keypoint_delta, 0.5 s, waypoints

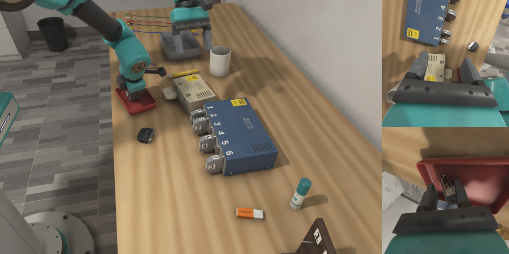R -203 579 807, -21 91 37, 47 42 -77, 38. L 11 369 722, 15 87 -48, -95 0 -30, 70. Camera 611, 1 68 73, 100 -1 0

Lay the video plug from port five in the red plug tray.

R512499479 L500500500
